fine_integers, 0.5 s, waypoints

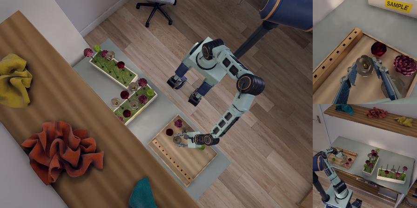R 576 211 64, 41 -40 -82, -71 -71 0, 48. Base. Camera 647 80 1260, -13 -12 -98, -66 75 0
57605,21112,6414,25853,-10677,8140,4754,0,0,0

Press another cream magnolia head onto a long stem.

57504,11072,18911,25116,-11881,7880,4603,-5,-3,-2
